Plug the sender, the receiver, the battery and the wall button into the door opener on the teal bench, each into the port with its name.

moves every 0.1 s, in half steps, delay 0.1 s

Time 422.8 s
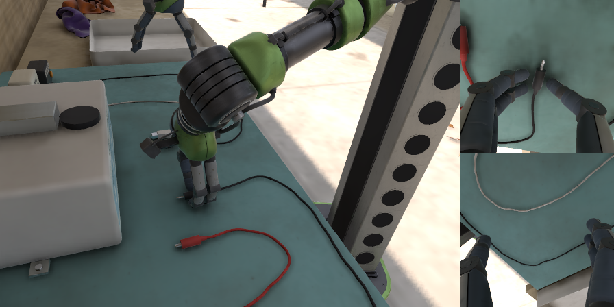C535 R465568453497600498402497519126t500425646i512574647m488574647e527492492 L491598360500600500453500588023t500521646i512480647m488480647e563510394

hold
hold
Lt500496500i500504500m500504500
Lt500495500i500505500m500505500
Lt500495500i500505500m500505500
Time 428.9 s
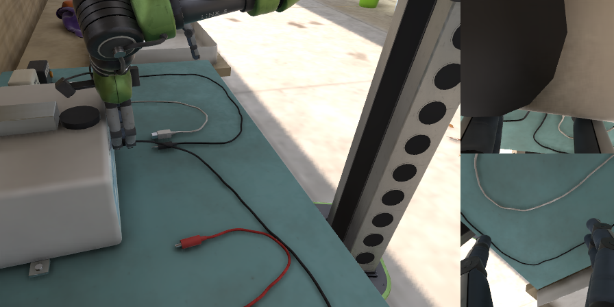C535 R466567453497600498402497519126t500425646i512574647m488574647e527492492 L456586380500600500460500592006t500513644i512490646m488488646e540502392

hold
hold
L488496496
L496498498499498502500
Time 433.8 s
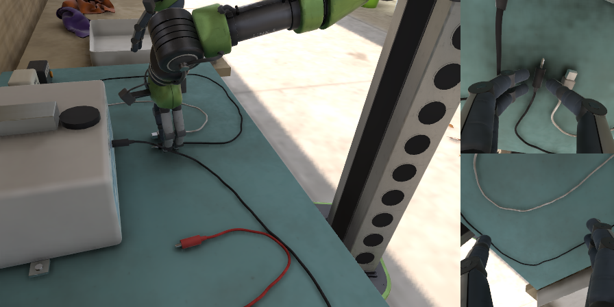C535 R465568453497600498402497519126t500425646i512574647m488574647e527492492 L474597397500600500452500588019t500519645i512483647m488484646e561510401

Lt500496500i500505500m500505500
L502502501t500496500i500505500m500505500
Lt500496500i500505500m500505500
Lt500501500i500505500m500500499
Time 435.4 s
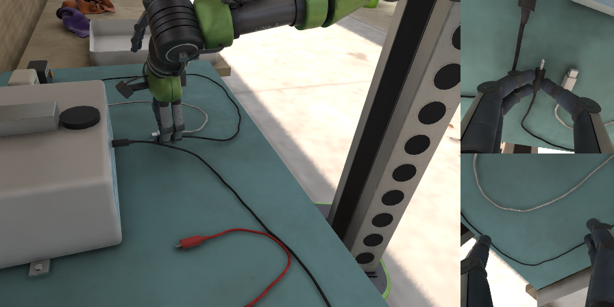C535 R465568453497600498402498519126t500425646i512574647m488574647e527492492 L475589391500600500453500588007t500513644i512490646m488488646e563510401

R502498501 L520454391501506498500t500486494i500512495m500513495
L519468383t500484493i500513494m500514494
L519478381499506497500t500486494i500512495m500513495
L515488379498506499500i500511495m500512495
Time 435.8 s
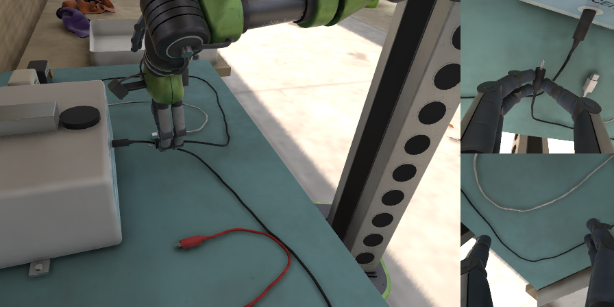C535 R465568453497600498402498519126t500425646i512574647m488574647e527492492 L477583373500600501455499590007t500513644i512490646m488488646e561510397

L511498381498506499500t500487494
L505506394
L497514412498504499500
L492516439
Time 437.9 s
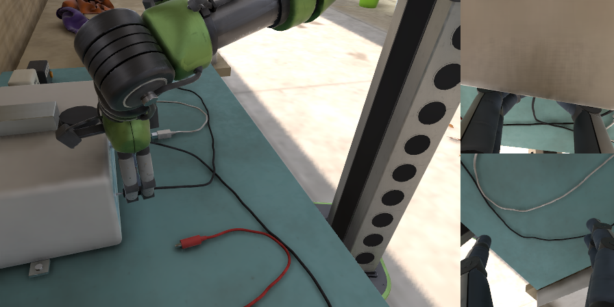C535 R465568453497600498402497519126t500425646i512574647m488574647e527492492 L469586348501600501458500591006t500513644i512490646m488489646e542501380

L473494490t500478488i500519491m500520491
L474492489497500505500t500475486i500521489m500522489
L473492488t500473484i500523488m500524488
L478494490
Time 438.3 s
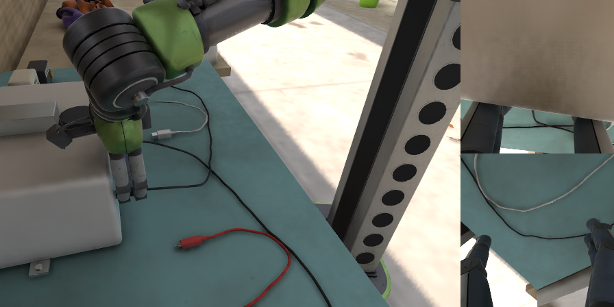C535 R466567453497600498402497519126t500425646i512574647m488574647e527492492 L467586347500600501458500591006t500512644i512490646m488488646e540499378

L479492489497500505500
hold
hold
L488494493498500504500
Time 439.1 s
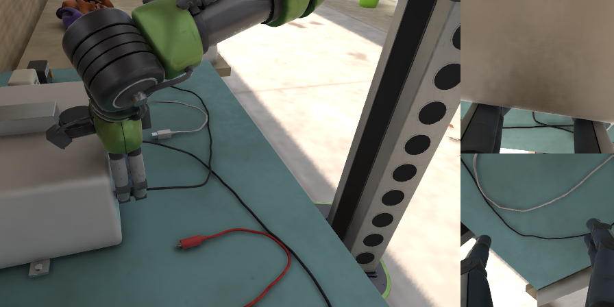C535 R465568453497600498402498519126t500425646i512574647m488574647e526491492 L467586347501600501458500591006t500512644i512490646m488489646e540499378

hold
hold
hold
hold
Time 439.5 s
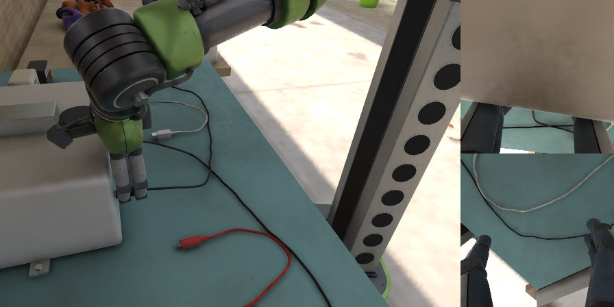C535 R465568453497600498402498519126t500425646i512574647m488574647e527492492 L467586347500600500458500591005t500512644i512490646m488489646e541500379

Lt500479490i500518492m500518492
Lt500493497i500506498m500506498
Lt500501500i500499500m500499500
L504498502t500502500i500498500m500498500
Lt500502500i500497500m500497500
L504494502t500503500i500496500m500496500
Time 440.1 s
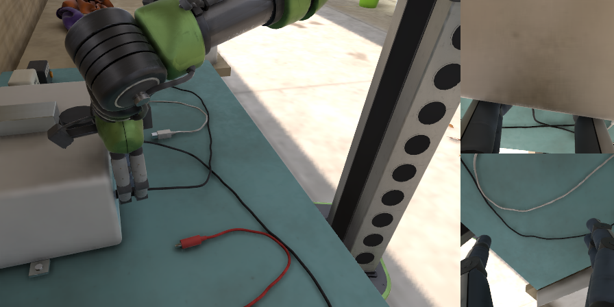C535 R465568453497600498402498519126t500425646i512574647m488574647e527492492 L468586347500600501458500591011t500515644i512487647m488486647e541500379

L505486503t500506501i500493500m500494500
L512474502t500507501
L534462496498498499500t500503501
L559456486500496500500
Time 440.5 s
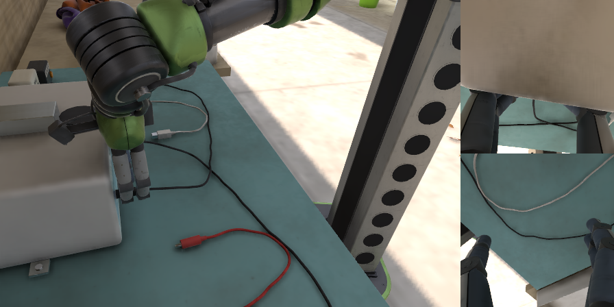C535 R465568453497600498402498519126t500425646i512574647m488574647e527492492 L469583347500600500458500591023t500521645i512481647m488481647e544501380

L583468472500494500500i500499500
L594486460500492500500
L594514451500492500500
L588534450500492500500
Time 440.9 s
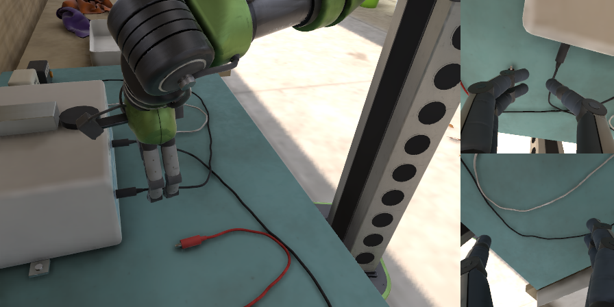C535 R466567453497600498402498519126t500425646i512574647m488574647e527492492 L483580342500600500454500589023t500521645i512480647m488481647e553506383

L571550456500492500500
L554556468498492499500
L534548479
L519536490
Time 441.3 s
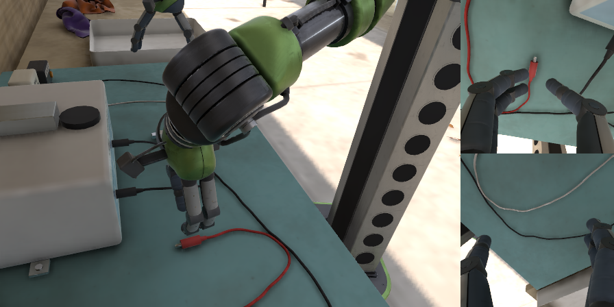C535 R465568452497600498402498519126t500425646i512574647m488574647e527492492 L492588335500600500450500587023t500521645i512480647m488481647e556506381

L508520498
hold
hold
hold
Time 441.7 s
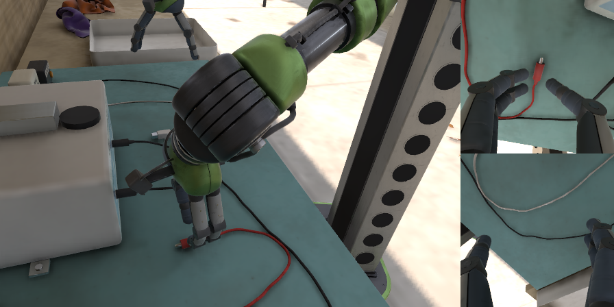C535 R465568453497600498402498519126t500425646i512574647m488574647e527492492 L493591335500600500450500587023t500521645i512480647m488481647e556506381

hold
L502502501
L501508503
L501520503
L501528503
L502530501
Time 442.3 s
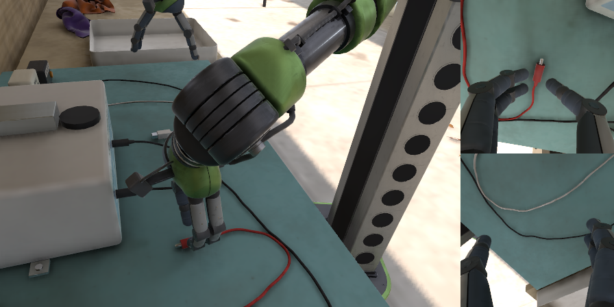C535 R465568453497600498402498519126t500425646i512574647m488574647e527492492 L493593335500600500450500587023t500521645i512480647m488481647e555505380

L502526501499498502500t500496500i500504500m500505500
L504518502i500505500
L503512504t500495500i500505500m500506500
Lt500495500i500505500m500506500
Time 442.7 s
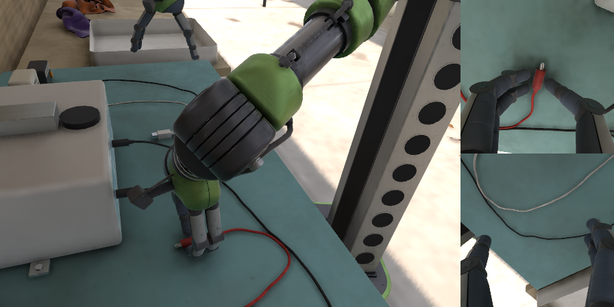C535 R465568453497600498402497519126t500425646i512574647m488574647e527492492 L493598335500600500450500586016t500517645i512484647m488484647e554504379

Lt500495500i500505500m500505500
Lt500501500i500505500m500501500
Lt500501500i500505500
Lt500492497i500505498m500507497
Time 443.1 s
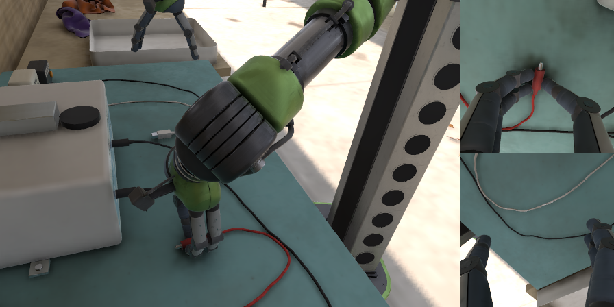C535 R465568453497600498402497519126t500425646i512574647m488574647e527492492 L493598335500600499449500586011t500515646i512488647m488486647e554504378

Lt500483493i500509495m500513495
Lt500477489i500514493m500517493
Lt500480490i500515493m500517493
L504496502
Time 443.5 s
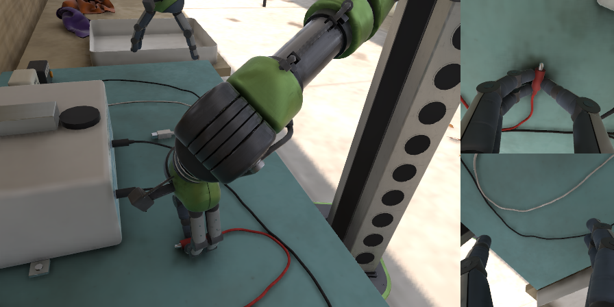C535 R465568453497600498402497519126t500425646i512574647m488574647e527492492 L493598335500600500449500586007t500512644i512489646m488487646e554504378

L503488504
L500472509
L493450517500502500500t500487494i500511495m500513495
L485436537t500488495
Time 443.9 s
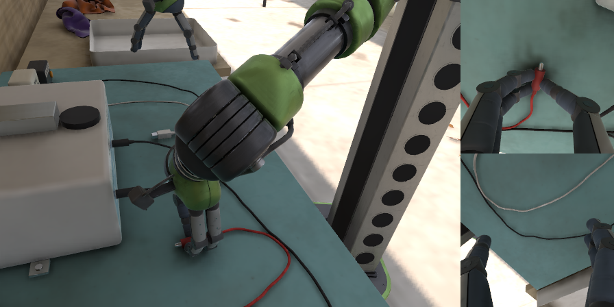C535 R465568452497600498402498519126t500425646i512574647m488574647e527492492 L493596335500600500449500586007t500512644i512489646m488487647e555505380

L471428562500506500500
L461434586500508500500
L451446601502508501500
L444464608502508501500t500485493i500512495m500514494
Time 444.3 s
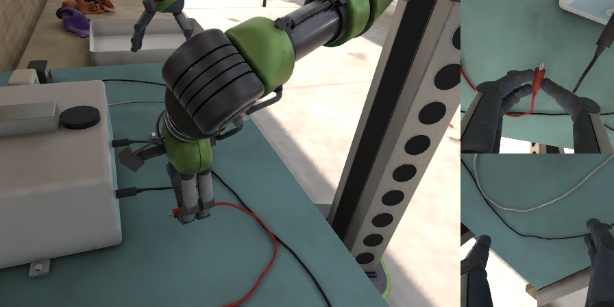C535 R465568453497600498402498519126t500425646i512574647m488574647e527492492 L488585345500600499452500588007t500512645i512489646m488487647e558508388

L438482612503508499500t500486494i500511495
L436498602500508500500t500487495m500513495
L439510585500506500500
L448516558t500486494
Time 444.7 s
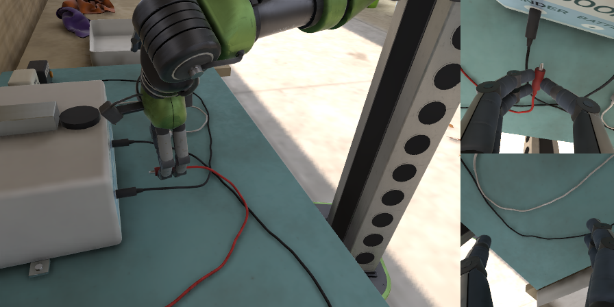C535 R465568453497600498402498519126t500425646i512574647m488574647e527492492 L478583361500600500456500590007t500513645i512489646m488487647e556508392

L461516534t500484493i500513495m500515494
L476514515502502501500t500487494i500510496m500512495
hold
hold
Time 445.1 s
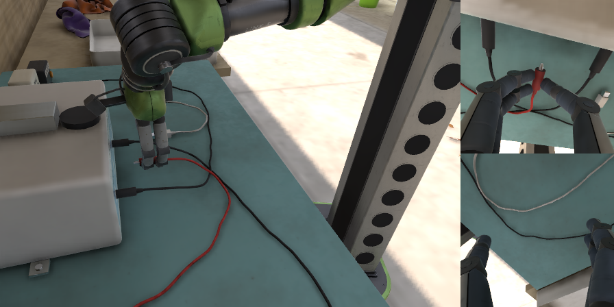C535 R465568453497600498402497519126t500425646i512574647m488574647e527492492 L471586367500600500457500590007t500513645i512489646m488488647e552507391

hold
hold
L494498499t500484493i500513494m500515494
L483498498499498502500t500481491i500515493m500517493
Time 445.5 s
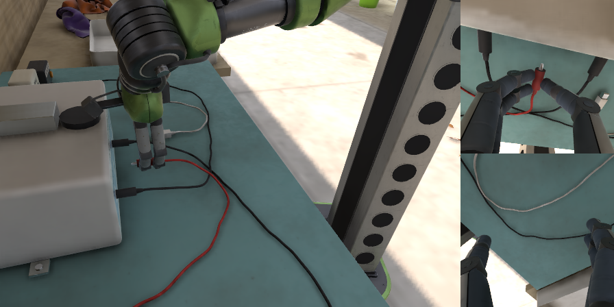C535 R465568453497600498402497519126t500425646i512574647m488574647e527492492 L471586367500600500458500591007t500513645i512489646m488488647e551507391

L473496495t500480490i500516492m500518492
L470496493i500516493
L472496492
L478498495
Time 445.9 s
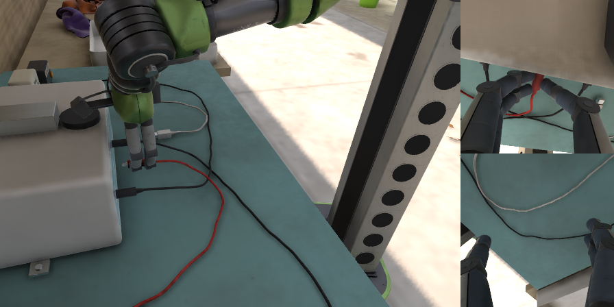C535 R465568453497600498402498519126t500425646i512574647m488574647e527492492 L466586365500600500457500590006t500512644i512489646m488488647e547505389

L484498496
L488498498
L488496498
L484494496
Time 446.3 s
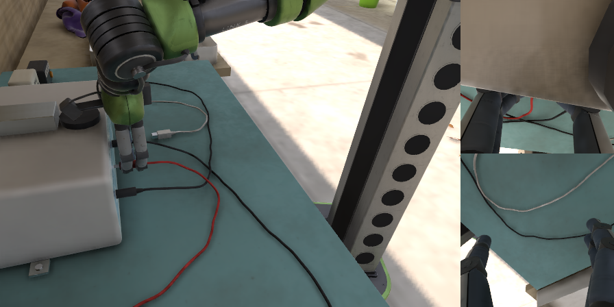C535 R465568453497600498402497519126t500425646i512574647m488574647e527492492 L464586365500600500457500590007t500512644i512489646m488488647e544504388

L479494493498500504500t500478489i500518491m500520491
L476494489t500475487i500521490m500523489
L473492488497500505500t500473484i500523488m500525487
L471490487
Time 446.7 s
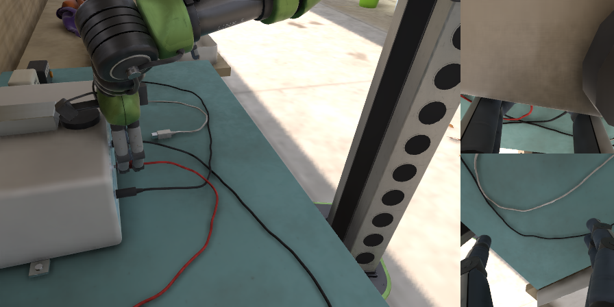C535 R466567453497600498402497519126t500425646i512574647m488574647e527492492 L462586364499600500457500590006t500512644i512490646m488488647e542502386

L476492489497500505500t500473484i500522489m500524488
hold
hold
hold
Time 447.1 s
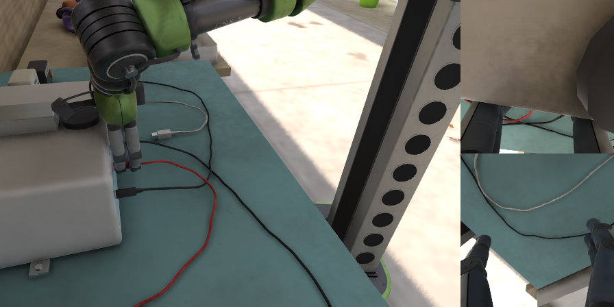C535 R466567453497600498402497519126t500425646i512574647m488574647e526491492 L461586364499600500457500590006t500512644i512490646m488487647e541502386

L488494493499500502500
L496496498
L504498502500498500500
L507498504
L507498504500500500500
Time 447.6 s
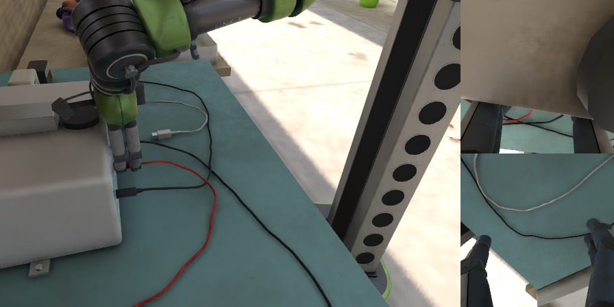C535 R465567453497600498402498519126t500425646i512574647m488574647e526491492 L462586364500600500457500590006t500511644i512490646m488488647e542503387

L507498504
hold
hold
L505498503t500479489i500517492m500518492
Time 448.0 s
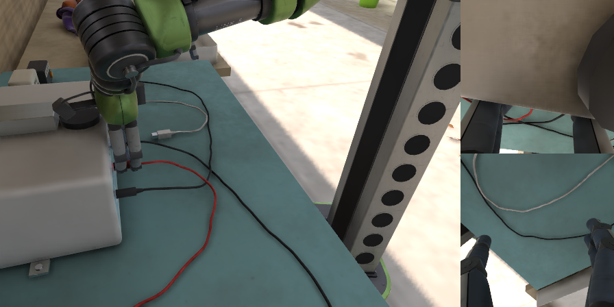C535 R465568452497600498402498519126t500425646i512574647m488574647e527492492 L462586364499600500457500590005t500511644i512490646m488488646e543503387

L504498502t500493497i500506498m500506498
Lt500501500i500499500m500499500
Lt500502500i500498500m500498500
Lt500503500i500497500m500497500
L504496502t500503500i500496500m500496500
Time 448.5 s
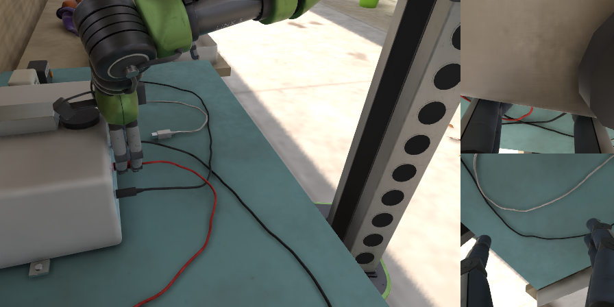C535 R465568453497600498402498519126t500425646i512574647m488574647e527492492 L462586364500600500457500590010t500514644i512487646m488486647e543503387

L504486505t500506501i500493500m500495500
L510472512
L520460538
L532456567500498500500
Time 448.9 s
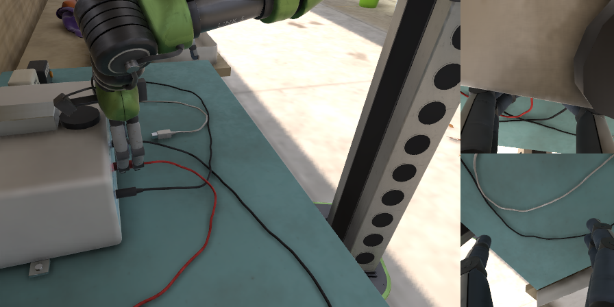C535 R465568452497600498402498519126t500425646i512574647m488574647e527492492 L463583366500600500457500590022t500520645i512481646m488481647e546504389

L535466596
L533480615500496500500
L529498624
L525512627
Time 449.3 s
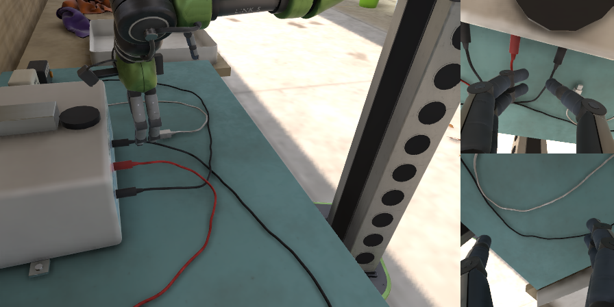C535 R466568453497600498402497519126t500425646i512574647m488574647e527492492 L468579382500600500455500589023t500520645i512480646m488481647e556509397

L522526625500498500500
L518536619500496500500
L515544603
L512548584
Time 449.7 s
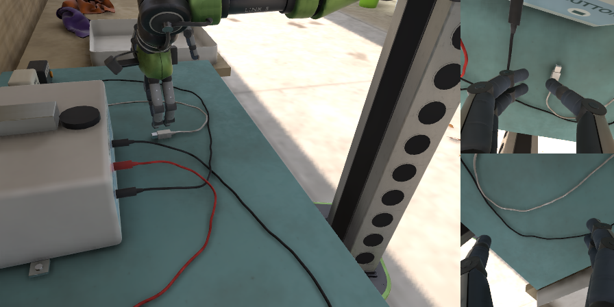C535 R465568453497600498402498519126t500425646i512574647m488574647e527492492 L470584401500600499454501589023t500520645i512480646m488481647e562510402

L509544555502498501500
L506536531
L504522514
hold
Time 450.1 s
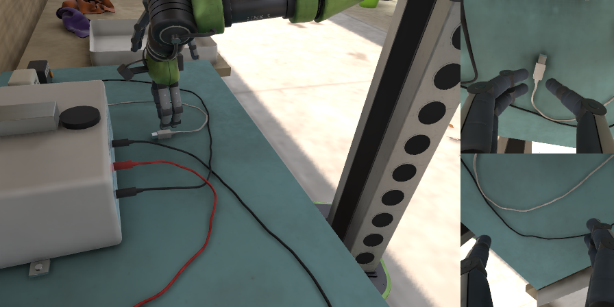C535 R465568453497600498402497519126t500425646i512574647m488574647e527492492 L471590408500600500453500588023t500520645i512480646m488481647e562510404

hold
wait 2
L502502501
L502506501
L502514501
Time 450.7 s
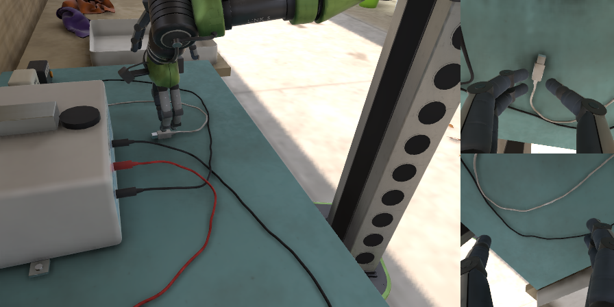C535 R465568453497600498402497519126t500425646i512574647m488574647e527492492 L471591408500600500453500588023t500520645i512480646m488481647e562510404

L502520501
L502524501
L502524501
L502522501
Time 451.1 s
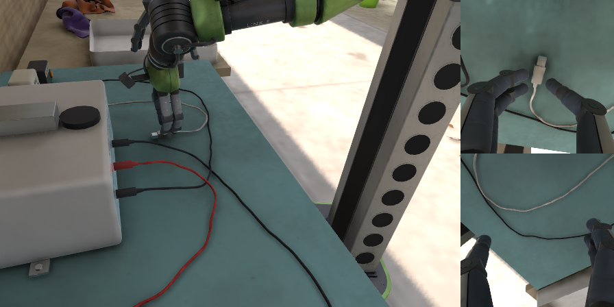C535 R465568453497600498402498519126t500425646i512574647m488574647e527492492 L471594408500600500453500588023t500520645i512480646m488481647e561510403

L502518501t500496500i500504500m500505500
L504514502m500506500
Lt500495500i500504500m500506500
L502504501t500495500i500504500m500506499
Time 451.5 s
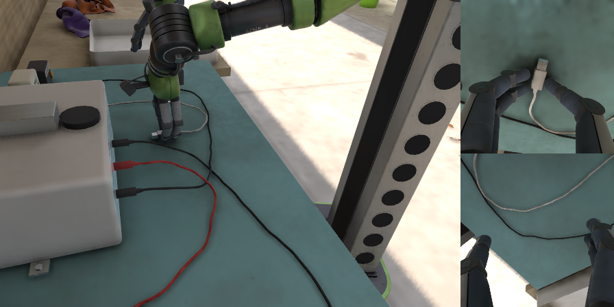C535 R465568453497600498402497519126t500425646i512574647m488574647e527492492 L471598408500600500453500588016t500517645i512483646m488485647e560510403

Lt500501500i500504500m500501499
Lt500501500i500504500
Li500505500m500501500
Lt500496499i500502499m500504499
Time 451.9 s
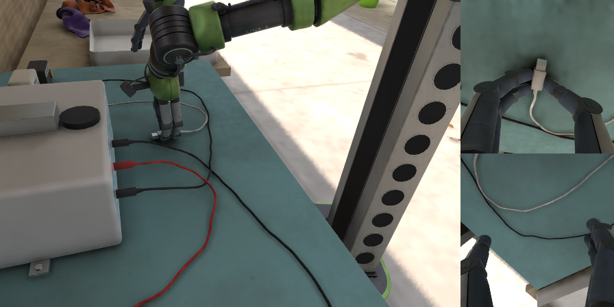C535 R465568453497600498402497519126t500425646i512574647m488574647e527492492 L471598408500600500453500588014t500516645i512487647m488485647e560510403

Lt500488496i500507497m500510497
Lt500480491i500513494m500515494
Lt500479490i500514493m500516493
L504494502i500515494m500517493
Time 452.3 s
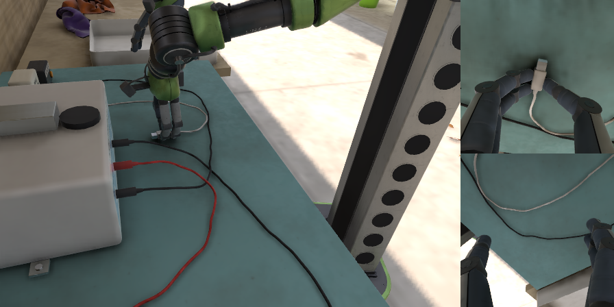C535 R465568453497600498402498519126t500425646i512574647m488574647e527492492 L471598408500600500453500588010t500514645i512488646m488486646e560510403

L504482502i500515493
L498458499500502500500
L491428491503504499500
L474420477503508499500
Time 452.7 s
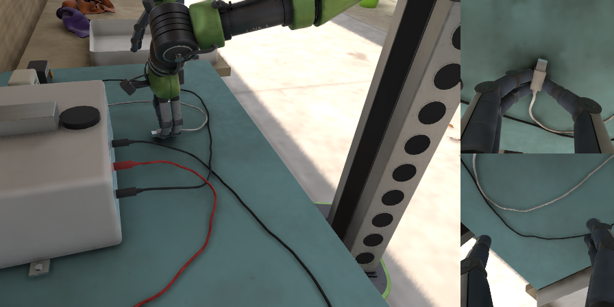C535 R465568453497600498402498519126t500425646i512574647m488574647e527492492 L471594408500600500454500589009t500514644i512488646m488486646e561510403

L453434461504508497500
L443462458504508497500
L446488464
L464502478501504498500
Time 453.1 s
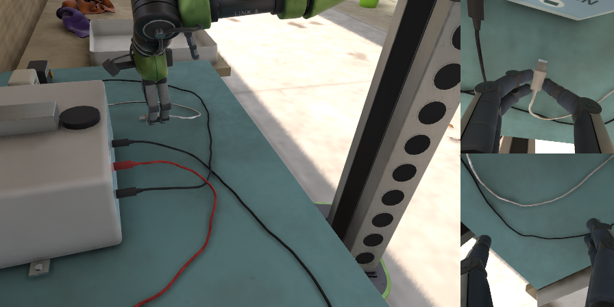C535 R465567453497600498402497519126t500425646i512574647m488574647e527492492 L464585402501600502457498590009t500514644i512488646m488486646e552508401

hold
hold
hold
hold
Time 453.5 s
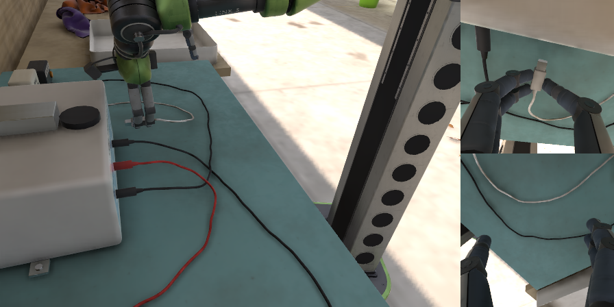C535 R465568453497600498402498519126t500425646i512574647m488574647e527492492 L461586400502600502458498591009t500514644i512488646m488486646e549507400

L501498503
L499500502
L489500499497498501500
L481500497496498500500t500482492
